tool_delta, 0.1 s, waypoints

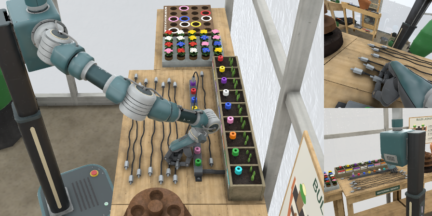R 25 1197 986, -6 93 -36, -99 -1 15, 3, tips 18 36 103, 18 64 105, 7 43 72, -10 40 64, -21 40 57. Base. Camera 1192, -2 67 74, 100 3 0

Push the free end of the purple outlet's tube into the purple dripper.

R503498472501500500497t501512495i503485493m500500497r500500497l501501497 B500500500
